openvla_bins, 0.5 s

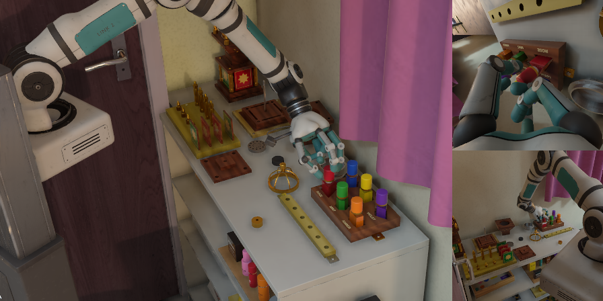R 244 48 1749, 38 91 -13, 75 -22 62, 31, tips 0 -26 147, -22 7 87, -9 -14 111, -15 22 147, -39 -13 146. Base. Camera 1115, -8 -83 -55

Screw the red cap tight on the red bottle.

127 130 125 119 44 71 53 128 128 128 128 128 128 128 128 128 128 128 128 128 128 128 128 128 128
